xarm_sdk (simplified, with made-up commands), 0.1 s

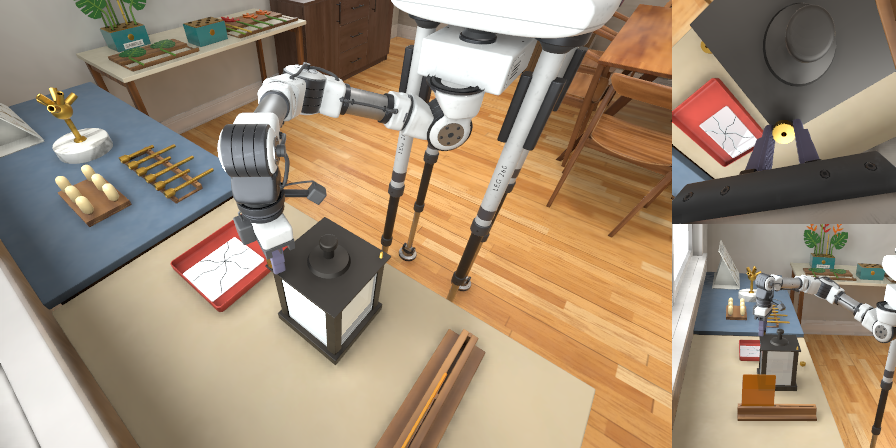R 778 -63 206, 0 0 -100, 38 92 0, 26. Base. Camera 995 247 662, -55 -43 -71, -61 79 -1
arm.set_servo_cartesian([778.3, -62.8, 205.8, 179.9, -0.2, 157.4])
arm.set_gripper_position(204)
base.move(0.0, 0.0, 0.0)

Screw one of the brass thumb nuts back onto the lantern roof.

arm.set_servo_cartesian([778.2, -62.7, 205.9, 179.9, -0.2, 124.9])
arm.set_gripper_position(3)
base.move(-0.1, 0.0, 0.0)
